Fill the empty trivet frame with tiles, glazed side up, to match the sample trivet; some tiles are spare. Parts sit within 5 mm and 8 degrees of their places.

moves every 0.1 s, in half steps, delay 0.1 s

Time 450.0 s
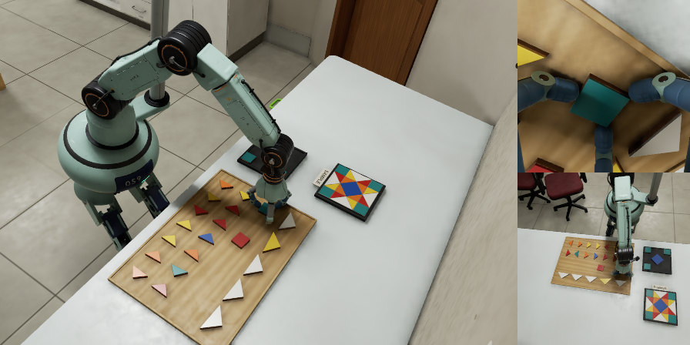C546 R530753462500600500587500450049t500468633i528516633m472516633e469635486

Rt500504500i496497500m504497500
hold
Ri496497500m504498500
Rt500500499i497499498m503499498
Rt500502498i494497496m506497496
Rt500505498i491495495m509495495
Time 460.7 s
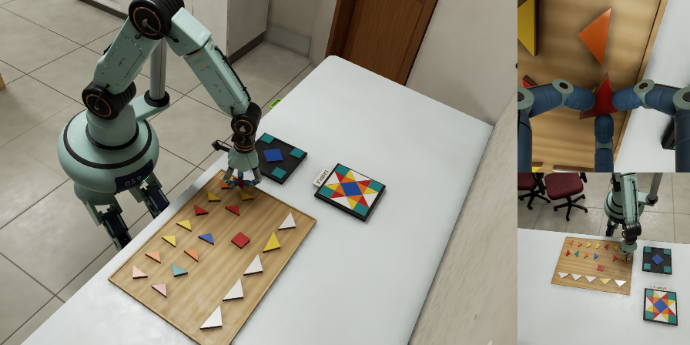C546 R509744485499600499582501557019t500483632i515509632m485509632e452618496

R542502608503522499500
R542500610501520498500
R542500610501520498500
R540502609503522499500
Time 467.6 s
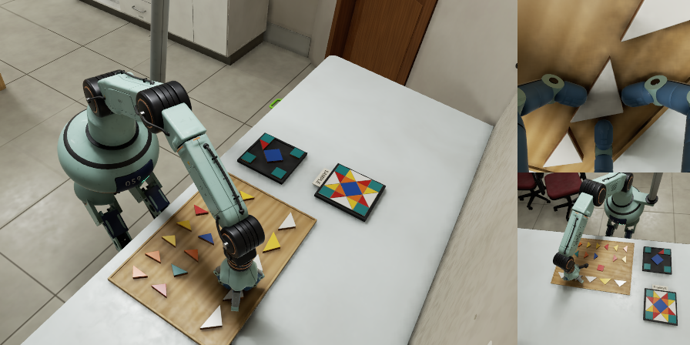C546 R509752392500600500583500445035t500475632i523513631m478513632e460655454

R500502500t500502499i496498498m504498498
Rt500498501i501501502m498501502
Ri502501502
Rt500504501i498498502m502498502
hold
Rt500501500i500499500m501500500
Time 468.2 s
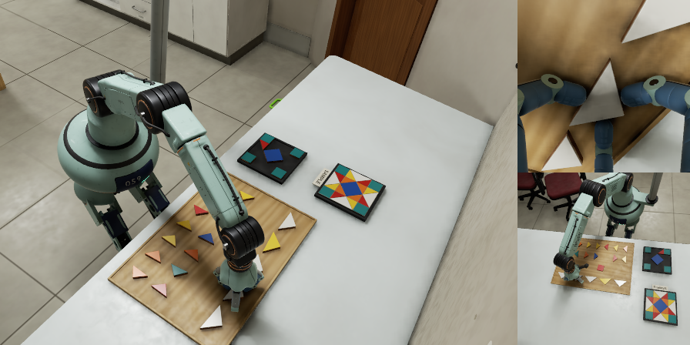C546 R509752392500600500583500445034t500475632i521512632m479512633e460655454

Rt500502499i497498498m503498498
Rt500504497i493496495m507496495
Rt500506496i491495494m509495494
Rt500506497i492496495m508496495
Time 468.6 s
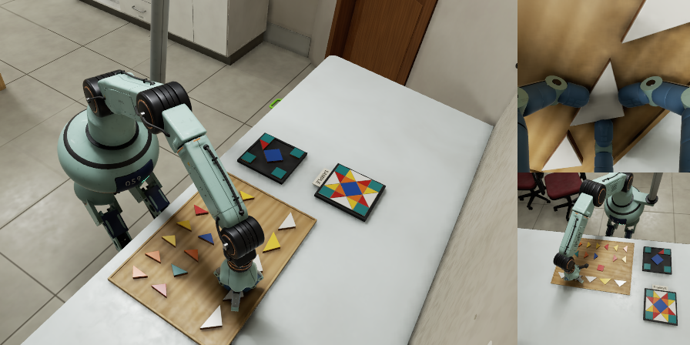C546 R509752392500600500583500445029t500477632i520511632m481511632e460655454

hold
hold
R500488500
R499476502m507495496
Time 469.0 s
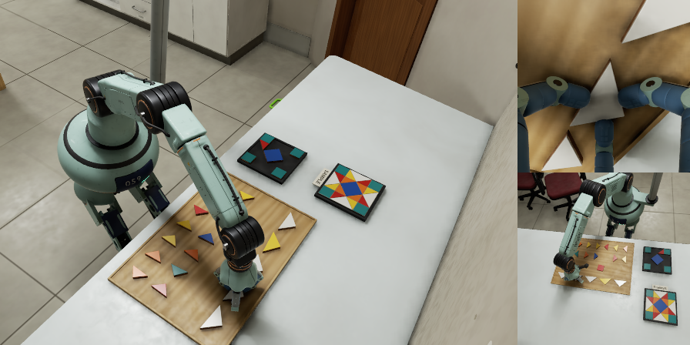C546 R509753392500600500583500445028t500478632i519512632m481511632e460655454

R501470515
R504472534
R506476558
R508480580
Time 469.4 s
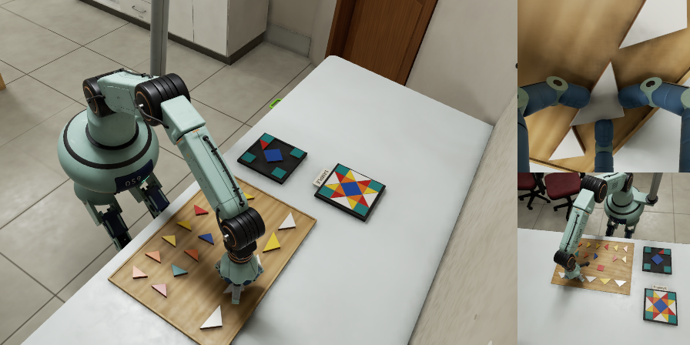C546 R510747396500600500583500445028t500478632i519512632m481511632e459650457

R509488602
R511496618
R511498624
R511498624
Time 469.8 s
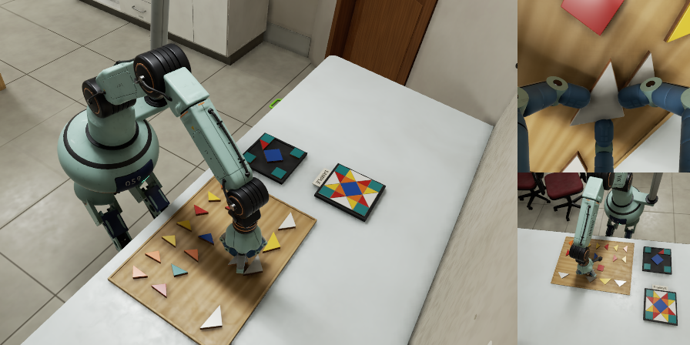C546 R511745417500600499583499445028t500478632i519512632m481511632e458637468

R512498622502498501500
R512500622
R511500624
R513498625i493494496
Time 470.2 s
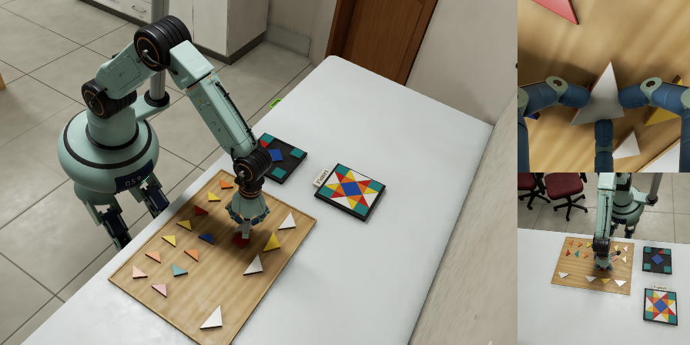C546 R514745443500600499584500445028t500478632i519512632m481511632e458628480

R512498622
R511500624
R511500624
R512500622
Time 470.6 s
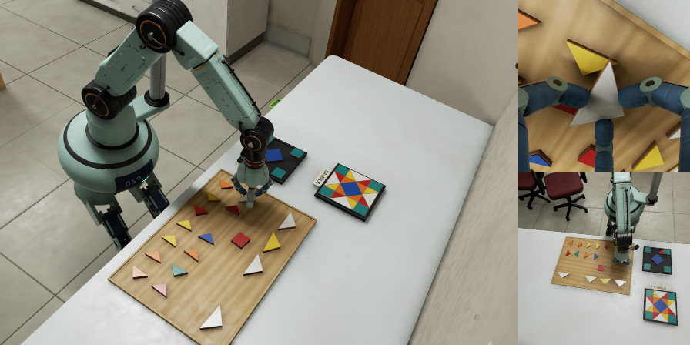C546 R516744471500600499584500445028t500478632i519511632m481511632e457622491

R512500622502498501500
R512500622
R513500625
R512500622
